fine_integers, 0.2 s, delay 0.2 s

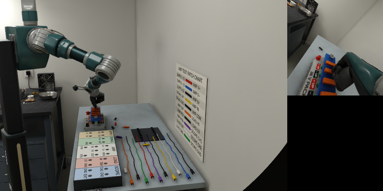R 391 -32 102, 13 15 -98, 67 72 20, 0, tips 21 44 81, 17 49 125, 6 43 74, -10 40 66, -23 39 60. Base. Camera -447 -1554 627, 61 75 -26, 78 -63 -1
39059,-3183,10239,11177,28540,2923,0,2105,4432,8052,1727,4857,12477,625,4344,7438,-1026,3994,6573,-2267,3866,5995,0,0,0

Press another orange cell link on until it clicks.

39061,-3137,8735,11165,28555,2896,0,2102,4451,8057,1727,4757,12477,617,4292,7450,-1014,3943,6632,-2265,3867,5987,0,0,0
